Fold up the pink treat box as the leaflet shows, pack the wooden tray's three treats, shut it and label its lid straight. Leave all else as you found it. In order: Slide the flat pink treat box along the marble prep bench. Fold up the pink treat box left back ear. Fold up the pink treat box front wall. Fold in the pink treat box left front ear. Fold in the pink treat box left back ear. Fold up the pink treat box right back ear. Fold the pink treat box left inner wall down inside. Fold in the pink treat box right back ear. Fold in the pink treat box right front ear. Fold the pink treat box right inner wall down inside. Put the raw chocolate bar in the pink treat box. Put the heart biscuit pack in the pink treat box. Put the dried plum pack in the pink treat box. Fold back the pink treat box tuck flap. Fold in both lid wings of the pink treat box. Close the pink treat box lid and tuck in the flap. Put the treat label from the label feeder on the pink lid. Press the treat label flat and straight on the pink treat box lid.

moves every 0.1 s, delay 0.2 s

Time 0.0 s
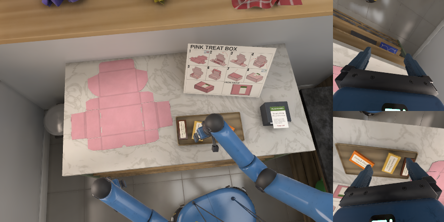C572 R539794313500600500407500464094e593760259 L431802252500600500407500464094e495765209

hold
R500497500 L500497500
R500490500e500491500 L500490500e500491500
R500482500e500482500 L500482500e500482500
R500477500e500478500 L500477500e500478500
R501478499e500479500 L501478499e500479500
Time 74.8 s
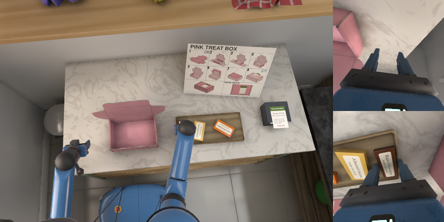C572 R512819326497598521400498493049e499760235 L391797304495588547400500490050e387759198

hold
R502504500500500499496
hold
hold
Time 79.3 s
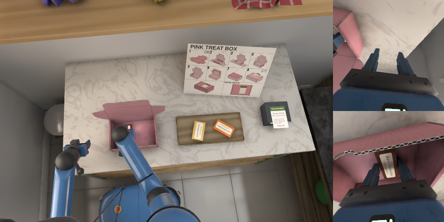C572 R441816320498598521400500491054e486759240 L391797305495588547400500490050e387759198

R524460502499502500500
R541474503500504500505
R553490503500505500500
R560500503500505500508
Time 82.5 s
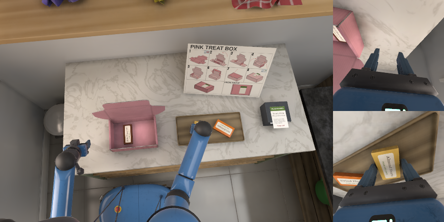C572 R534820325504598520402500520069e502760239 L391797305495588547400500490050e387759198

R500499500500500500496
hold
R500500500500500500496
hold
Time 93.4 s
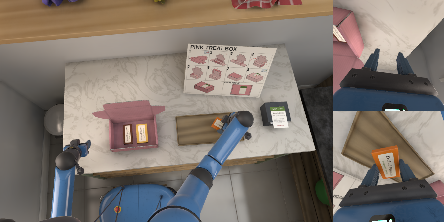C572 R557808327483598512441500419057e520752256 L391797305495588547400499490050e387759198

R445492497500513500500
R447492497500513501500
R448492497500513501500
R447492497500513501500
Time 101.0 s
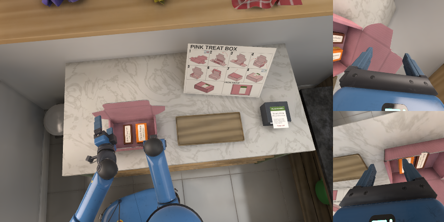C572 R478799304498597524401500490074e500761215 L427761324481537591475409532089e401760203

L516495537503510510500
R500500501 L504504537501504504500
L498505523
hold
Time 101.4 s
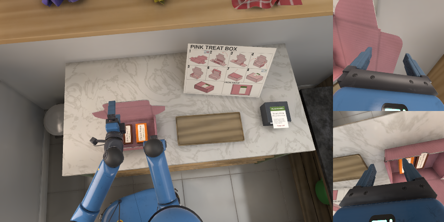C572 R478799304498597524401500490074e500761214 L435758339490531595497405531089e406757214

hold
L499499498
hold
hold
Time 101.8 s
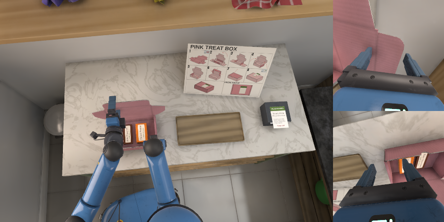C572 R478799304498597524401500490074e500761214 L435758341490531595497405531089e406757215

hold
R500501501 L500501501
hold
hold
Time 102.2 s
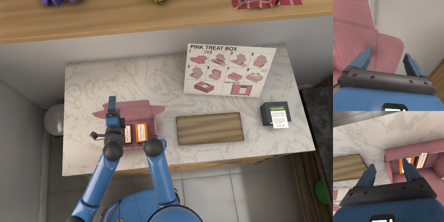C572 R478799304498597524401500490074e500761215 L435759341490531594497405531089e406757215

hold
R500507500 L500505499
R500514500 L500510499
R500514500 L500511499
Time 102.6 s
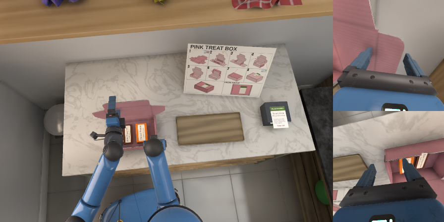C572 R478801304498597524401500490074e500761214 L435759341490531595497405531089e406757215

R500509500 L500509497
R501505499 L501507490
R501506499 L501507484
L502510481
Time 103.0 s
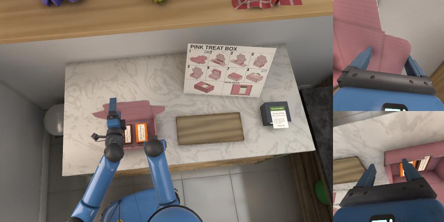C572 R478804304497597525401500490074e500760214 L435762339490530595497405530090e406758213

L502513480
R500506500 L502518480
L501524480
L501531483
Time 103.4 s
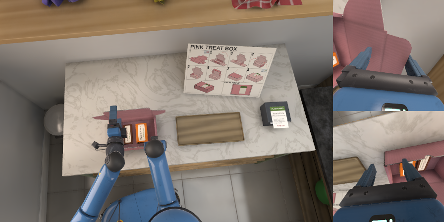C572 R478804304497597525401499490074e500760213 L436764330490528595496404528092e403759206

L501535488496501500507
L500526498
L499520503498500500510
L499518505
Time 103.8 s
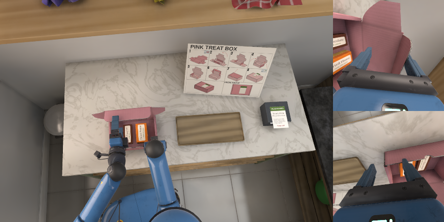C572 R478804304496597525401499490074e500761213 L436774324491530595497405530090e400761200

L499519506499500500496
L499519508
L499517510
L499515510
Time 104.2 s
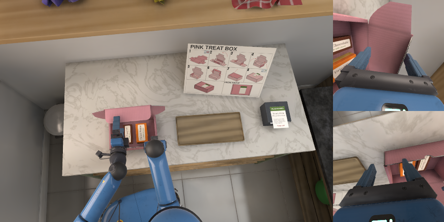C572 R478804304496597525401499490074e500760213 L436781326491529595497404529094e401760201

L499512509
L499508507
R501504500 L499503502
R503492502500497497500 L500494492
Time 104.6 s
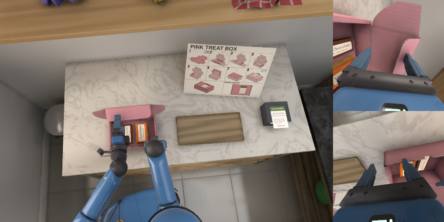C572 R478804304496597525401499490074e500760213 L436784329491529595497404529091e402760204

R506480507503492496500 L501485482
R513476516509480494500 L502475473
R519481523514470491497 L500471468
R522484526516466489500 L483479469499500500500
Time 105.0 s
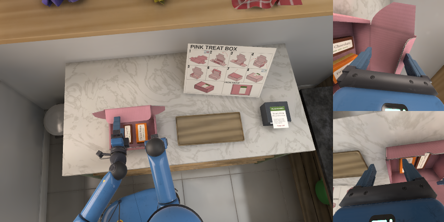C572 R481798308497595530403505474074e499761214 L436778322491530595497405530090e399761198

R522484526517465490500 L466491475497501499493
R519486524515468491496 L461500491493503497500
R516488522513473491500 L463504507489506495500
R514489522513474492500 L466506516487508493500
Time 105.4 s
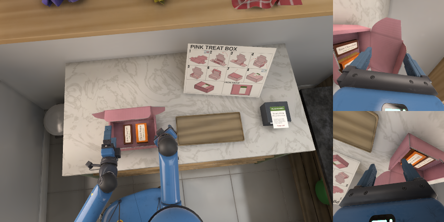C572 R490791319489586549430529434070e497761213 L425773312494536593496407536090e392761187

R514489523512474493500 L469506521485509493488
R514489524512475493500 L472505523484509493500
R510489528512476493500 L472506526484509492494
R504490535511477493497 L470507531483510492500
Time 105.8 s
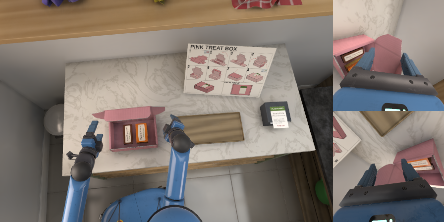C572 R496786329477578558464548420070e496761219 L410775320510555583492418556074e395761195

R499491540509479493500 L473507535485509493500
R495493540508483495500 L481506539490506495500
R493494539507487496500 L490506540495503498500
R493494538506488496500 L496505540
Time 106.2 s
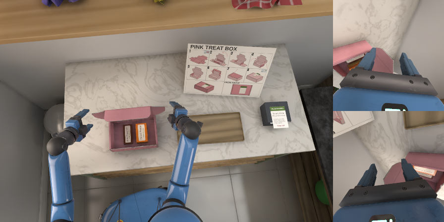C572 R496782346465572560495562422067e500760236 L399779336527569567492432573068e392757219

R495494528504491497500 L500503530500500500497
R498497512502496499500 L501500513500500500497
L501499501501499500497
R500499498
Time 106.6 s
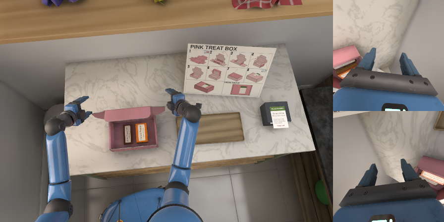C572 R494780358460570559507567426067e502758247 L398780349528570565493434574068e390751231

L500500498500500500500
hold
hold
hold
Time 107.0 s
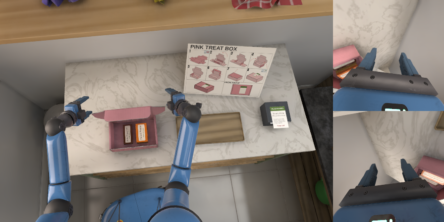C572 R494780358460570559507567426067e502758247 L398780348528570566492433574065e390752231

hold
hold
hold
hold
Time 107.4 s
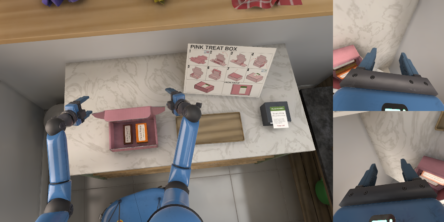C572 R494780358460570559507567426067e502758247 L398780348528570566492433574065e390752231

L500499499
R500500499
hold
hold
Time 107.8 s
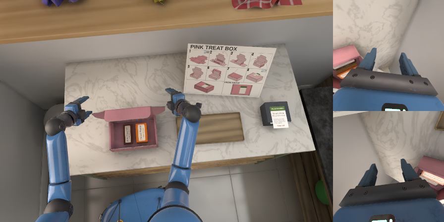C572 R494780358460570559507567426067e502758247 L398780348528570566492433574065e390752231

hold
R494499499501500500500 L506499500
R488499499 L512499501501500500500
R488499498501500500500 L513499500502500500500
R490498496503500501500 L511499498503500501500
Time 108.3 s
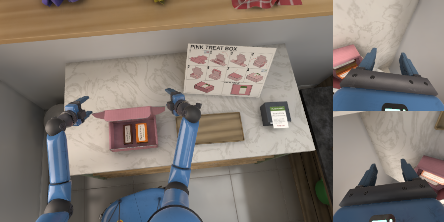C572 R492780357460569560507567427067e501758246 L400780348528570566492433574065e391752231

R495497489508500501500 L507498490508500501500
R497496481511499501500 L505496481511500501500
R497498477510500502500 L507498477510500500500
R495501478506500502500 L509500479506500499500
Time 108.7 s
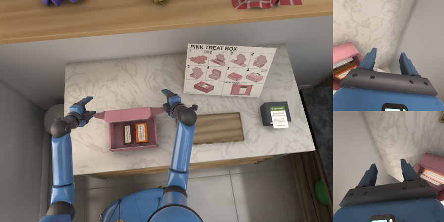C572 R490779354460564565507573432066e499760237 L403779346527564572494427568065e393755222

R492503479 L511502482
R489503482499501501500 L514503485500499499500
R486504484498501501500 L517504487499499499500
R484504486497500501500 L519504489497500498500
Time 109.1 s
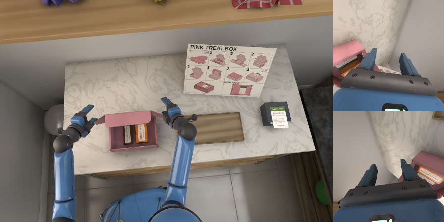C572 R488779345459559569507578438066e497761226 L406779336527559576494422563065e394758212

R483505489491497503500 L520504493491503495500
R482505493484493506500 L519505497486507492500
R483506498480490509500 L518507501483509488500
R483507501479489512495 L517508504481510484497
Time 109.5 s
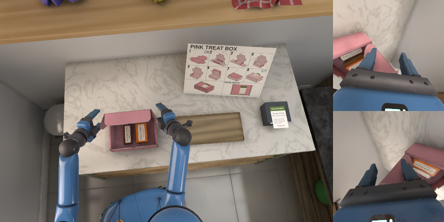C572 R481781339455565562507571430067e497761227 L415781332532565569493429570065e395758215

R482510499479490513500 L517509503481510483500
R482511496480491513460 L518510500483509483460
R483507493482493512460 L519507496485507484460
R484503492483495510460 L517503495485505487460
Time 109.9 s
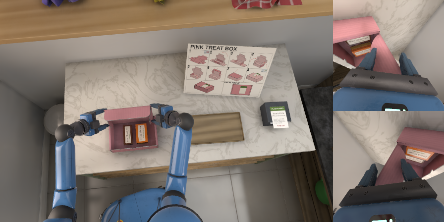C572 R473785338436570532509547412060e500759244 L422785333556570544491453588065e392752230

R486502496482497506472 L513501499484503491461
R488502502482499502500 L508500504483501495500
R493501504486500499500 L504500505486500498500
R496501503490500499500 L503500505490500499500
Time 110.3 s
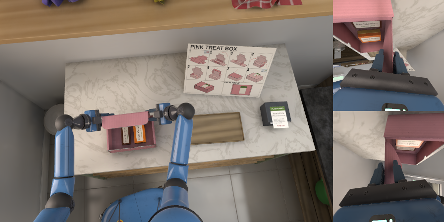C572 R468786336426567508510523403027e501756254 L429786332571566523490477597015e391746241

R496502500495500499500 L503500502495500500500
R496502498
hold
hold
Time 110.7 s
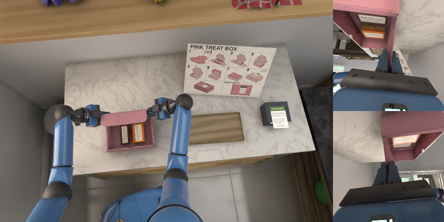C572 R467785338426568500510511401012e501754259 L428786334572568514490490599012e391743246

hold
hold
R497502499500500500540 L503500501500500501540
R497502499500500500540 L503500500500500501540
R497502498500500500540 L503500500501500501540
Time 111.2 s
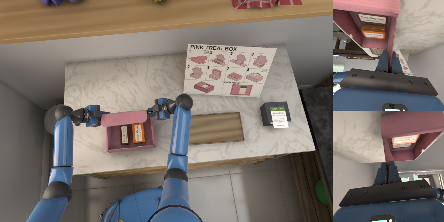C572 R467785338426568500509511401012e501754259 L428786334572568514490490599012e391743246

R497502499500500499540 L503501501501499500540
R497501500500500499540 L502502500500499501540
R500500501500500500540 L501502500500500501540
R500501500501500500540 L501502500500500501540
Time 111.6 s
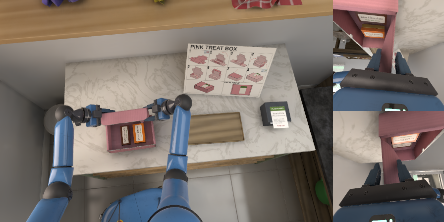C572 R466786337427568500510510401054e501754259 L429785334572567514490490599052e391743245

L500502500500500501540
R501500500500500500500 L500502500501500501531
hold
hold
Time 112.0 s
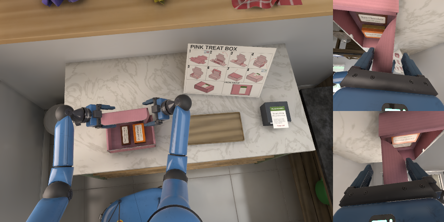C572 R466786337427568500510510401094e501754258 L429785334572568514490490599092e391743246

R500500501
R500500499 L501502499
R500500497 L501502496
R501501493 L501502492
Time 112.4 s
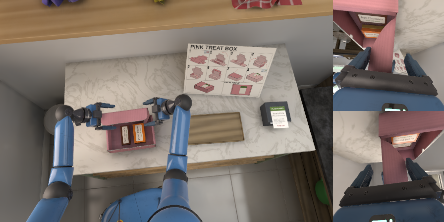C572 R466786337427568500510510401094e501755258 L429785334572568514490490599094e391743245

R502501490 L501502490
R502501489 L500502489
R504501489 L499502488
R507498490502500500500 L495499489501499501500
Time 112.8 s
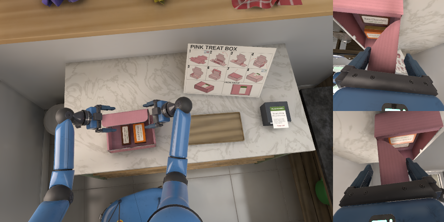C572 R467786333427568500510511401094e501756254 L429786330572568514490489599094e392746241

R510493494505500499500 L491494492504499502500
R514488497509500498500 L486488494509500504500
R518483499514501496500 L483484495514499506500
R520481499519502495500 L480480496518498508500
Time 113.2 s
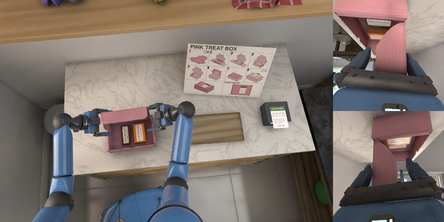C572 R472784331428569506510518402094e501757250 L426784326569569520490482598094e391750235

R523479499523503493500 L477478495521497511500
R519482499519503494500 L482482495518497510500
R508491499509502497500 L492492498
L498499501
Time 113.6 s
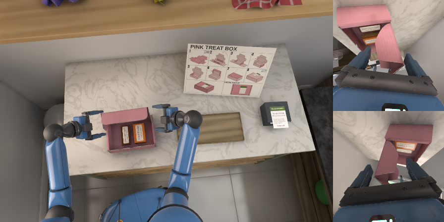C572 R481775330435570529509546411094e501760240 L417775324558570542491454589094e391755223

L500501502
R500501502 L500501502500500500500
L501500500
R499500502 L500495499501499500495
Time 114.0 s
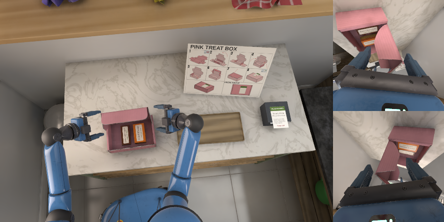C572 R481775331435570531509547412094e501760239 L416775324557570543491453588094e391755222

R495506521496499496500 L493476501505495500500
R491512543492499492500 L488456505509491501485
R489514553490499491500 L495450512508487503500
R489515554489500492500 L507454518505485506474
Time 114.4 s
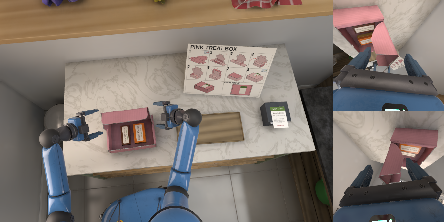C572 R479778340439575526512541410094e501757250 L414764324553566552485446583094e391756221

R485515550487501492500 L524471519498486512500
R480514544486502492500 L535489517490488516492
R471515533486502493500 L535499511484491519500
R461519520486503494500 L528503503480494520495
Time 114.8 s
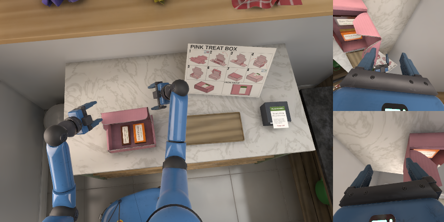C572 R471785362449585510516521403094e499745277 L422751333530575559477446581061e398751232

R459526506490502496500 L521503496478496520500
R463532495495501498500 L517502493479498519500
R466536490 L523504496486500512500
R470534490 L531506500494500505500
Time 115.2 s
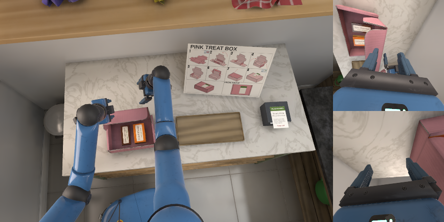C572 R455796366454589497514504401094e490734288 L433753333500595532485468593056e412739248

R481522493500500499500 L522505500
L508502500
hold
hold
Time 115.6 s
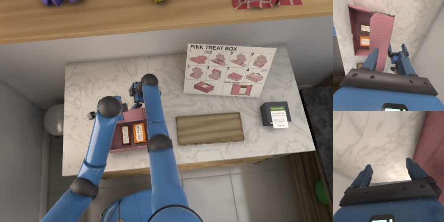C572 R446806363455589497514504401094e486733289 L442755333496596527486472595056e418735250

R500500499
hold
R496505496 L500505500
R488515490498500500500 L500515501
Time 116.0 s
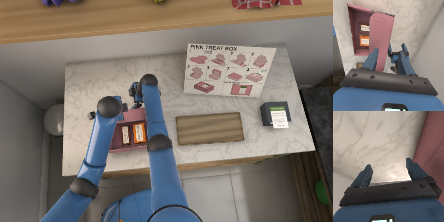C572 R446806363455589497514504401094e486734288 L441755333496596527486472595056e418735250

R483522485497500500500 L500523499
R484520485498501500500 L500525494
R489515487498501500500 L500522493
R493509490498500500500 L500520495
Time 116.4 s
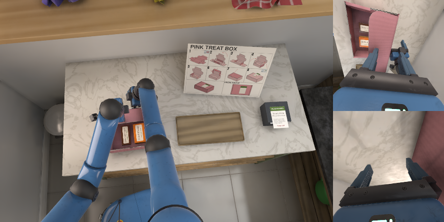C572 R440814358455589494514501401094e483734287 L442764332496596527486472595055e417738247

R496505494 L501518497500501500491
R499502496 L502517495
R500501497 L501516491502500500500
L502514485504500500500
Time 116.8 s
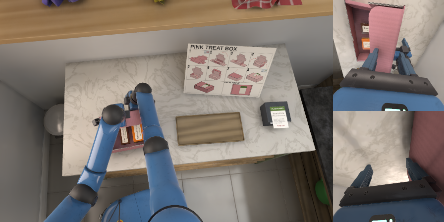C572 R439817355455589493513499401094e482735286 L442772330496596527487473595055e416741244

L503513481507500501500
L504515477510500501500
L503516477513500501500
L503517478514500502500
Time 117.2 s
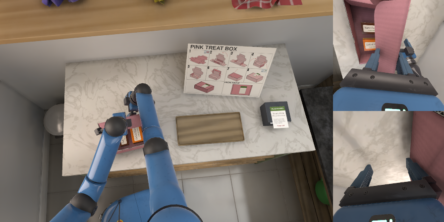C572 R438817354455589493514499401094e482735286 L443777322495593537487462592047e414749232

L501515483511500502500
L500510490
hold
hold
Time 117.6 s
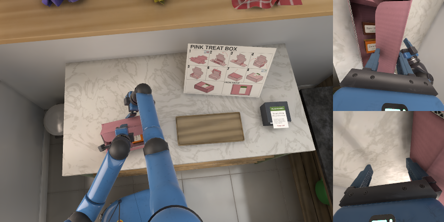C572 R439816354455589493514499401094e482735286 L444782315493586551488448585047e410755219

hold
hold
hold
R500500501
hold
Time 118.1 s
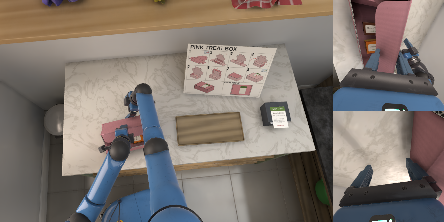C572 R439817354455589493514499401094e482735286 L444782315493586551488449585047e410755219

hold
hold
L500511494502500501500
L501522487504500501500
L501526487
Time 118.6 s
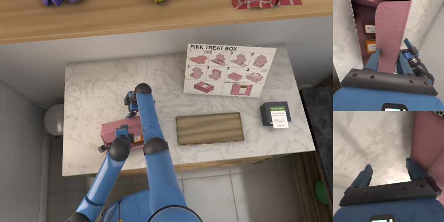C572 R439817354455589493514499401094e482735286 L444782315493585552487448585047e410756217

R499499500 L500526490
L500525493
L500521494500500500509
L501514492
